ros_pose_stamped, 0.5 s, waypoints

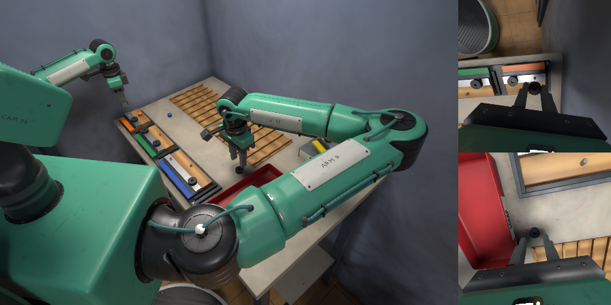R 467 -213 56, 0 0 -100, 64 77 0, 35. L 686 294 103, 0 0 -100, 82 57 0, 26. Base. Camera -114 -359 652, 70 21 -68, 21 -97 -9
right_pose: {position: {x: 0.4674, y: -0.2127, z: 0.0559}, orientation: {x: -0.338, y: -0.941, z: 0.001, w: 0.000}}
right_gripper: {position: 0.0352}
left_pose: {position: {x: 0.6860, y: 0.2936, z: 0.1031}, orientation: {x: -0.462, y: -0.887, z: 0.001, w: 0.000}}
left_gripper: {position: 0.0259}
base: {forward: 0.0000, left: 0.0000, turn_left: 0.000}

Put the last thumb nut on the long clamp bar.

right_pose: {position: {x: 0.4672, y: -0.2122, z: 0.0190}, orientation: {x: -0.333, y: -0.943, z: 0.001, w: 0.001}}
left_pose: {position: {x: 0.6872, y: 0.2940, z: 0.0721}, orientation: {x: -0.462, y: -0.887, z: 0.001, w: 0.000}}
left_gripper: {position: 0.0167}
base: {forward: 0.0001, left: -0.0001, turn_left: 0.000}
